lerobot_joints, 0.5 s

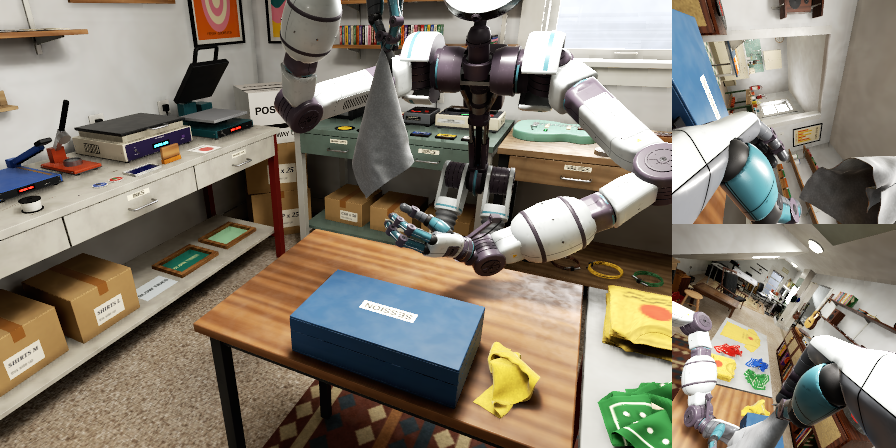R joints 99 30 -24 102 92 -97 -4, 657 -84 1398, 9 25 -96, 34 90 26, 0, tips 19 47 154, 26 64 155, 6 63 155. L joints 85 42 -101 99 82 48 89, 705 -28 1018, 0 -88 47, -100 1 0, 59, tips 21 -18 153, 30 -98 155, 6 -98 155. Torso joints 475. Base. Camera 1655 294 1456, -80 -42 -42, -45 89 -2
{"right_j1.pos": 98.8, "right_j2.pos": 29.9, "right_j3.pos": -24.3, "right_j4.pos": 102.3, "right_j5.pos": 91.6, "right_j6.pos": -96.9, "right_j7.pos": -3.7, "right_grip.pos": 0, "right_thumb_x.pos": 19.0, "right_thumb_y.pos": 47.3, "right_thumb_z.pos": 154.0, "right_index_x.pos": 25.7, "right_index_y.pos": 63.9, "right_index_z.pos": 155.0, "right_middle_x.pos": 6.0, "right_middle_y.pos": 62.5, "right_middle_z.pos": 154.7, "left_j1.pos": 85.4, "left_j2.pos": 41.8, "left_j3.pos": -100.7, "left_j4.pos": 98.7, "left_j5.pos": 81.6, "left_j6.pos": 48.4, "left_j7.pos": 89.1, "left_grip.pos": 50, "left_thumb_x.pos": 21.2, "left_thumb_y.pos": -18.1, "left_thumb_z.pos": 153.1, "left_index_x.pos": 29.9, "left_index_y.pos": -97.6, "left_index_z.pos": 154.9, "left_middle_x.pos": 5.8, "left_middle_y.pos": -97.8, "left_middle_z.pos": 154.5, "t1.pos": 474.9, "forward.pos": 0.0, "left.pos": 0.0, "turn_left.pos": 0.0}

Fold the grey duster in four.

{"right_j1.pos": 98.8, "right_j2.pos": 29.9, "right_j3.pos": -24.3, "right_j4.pos": 102.3, "right_j5.pos": 91.6, "right_j6.pos": -96.9, "right_j7.pos": -3.7, "right_grip.pos": 0, "right_thumb_x.pos": 24.0, "right_thumb_y.pos": 75.4, "right_thumb_z.pos": 143.3, "right_index_x.pos": 28.3, "right_index_y.pos": 45.6, "right_index_z.pos": 147.8, "right_middle_x.pos": 6.6, "right_middle_y.pos": 54.7, "right_middle_z.pos": 150.8, "left_j1.pos": 89.8, "left_j2.pos": 38.1, "left_j3.pos": -104.8, "left_j4.pos": 92.0, "left_j5.pos": 70.5, "left_j6.pos": 51.2, "left_j7.pos": 107.3, "left_grip.pos": 37, "left_thumb_x.pos": 21.7, "left_thumb_y.pos": -25.9, "left_thumb_z.pos": 152.6, "left_index_x.pos": 29.9, "left_index_y.pos": -91.5, "left_index_z.pos": 154.4, "left_middle_x.pos": 5.8, "left_middle_y.pos": -93.8, "left_middle_z.pos": 154.0, "t1.pos": 475.1, "forward.pos": 0.0, "left.pos": 0.2, "turn_left.pos": 0.0}
